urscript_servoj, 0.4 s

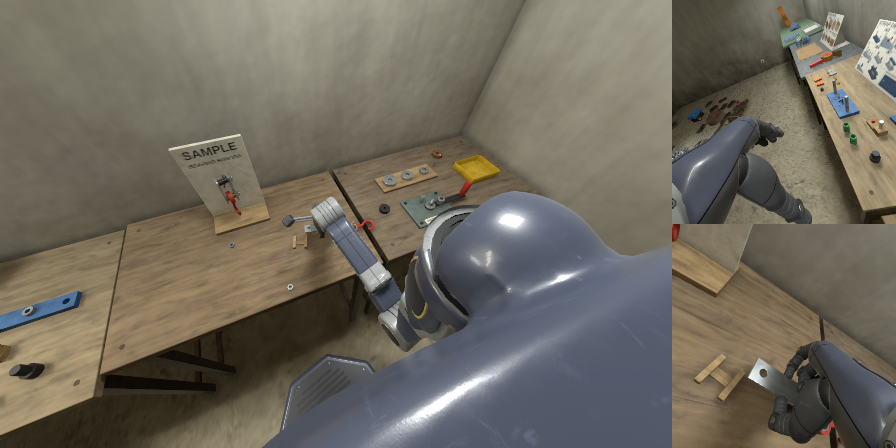R joints 39 11 -39 100 -10 -75 27, 491 -271 881, 0 0 -100, 90 -44 0, 13, tips 18 27 106, 19 66 108, 7 45 63, -10 42 57, -22 41 51. L joints 99 103 -65 119 69 -107 107, 341 480 1214, 25 8 -97, -3 -100 -9, 96, tips 15 12 123, 21 -106 124, 4 -106 125, -13 -107 122, -28 -104 102. Torso joints 654. Base. Head -36 53. Camera 92 -43 1507, 49 -36 -80, -59 -81 0
servoj([0.6850, 0.1854, -0.6828, 1.7434, -0.1726, -1.3108, 0.4789]) # right
rq_move(220) # right
set_thumb([0.018, 0.027, 0.106]) # right
set_index([0.019, 0.066, 0.108]) # right
set_middle([0.007, 0.045, 0.063]) # right
set_ring([-0.010, 0.042, 0.057]) # right
set_little([-0.022, 0.041, 0.051]) # right
servoj([1.7238, 1.7960, -1.1269, 2.0847, 1.1958, -1.8609, 1.8592]) # left
rq_move(0) # left
set_thumb([0.015, 0.012, 0.123]) # left
set_index([0.021, -0.106, 0.124]) # left
set_middle([0.004, -0.106, 0.125]) # left
set_ring([-0.013, -0.107, 0.122]) # left
set_little([-0.028, -0.104, 0.102]) # left
set_torso([0.654])
set_base([0.000, 0.000, 0.0000])
set_head([-0.6346, 0.9197])

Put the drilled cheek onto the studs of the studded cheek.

servoj([0.9039, 0.1465, -0.5338, 1.7880, 0.0813, -1.2701, -0.0029]) # right
rq_move(254) # right
set_thumb([0.019, 0.042, 0.100]) # right
set_index([0.021, 0.050, 0.100]) # right
set_middle([0.007, 0.045, 0.062]) # right
set_ring([-0.010, 0.043, 0.056]) # right
set_little([-0.021, 0.041, 0.052]) # right
servoj([1.7226, 1.7962, -1.1279, 2.0842, 1.1953, -1.8609, 1.8598]) # left
set_base([0.000, 0.000, -0.0001])
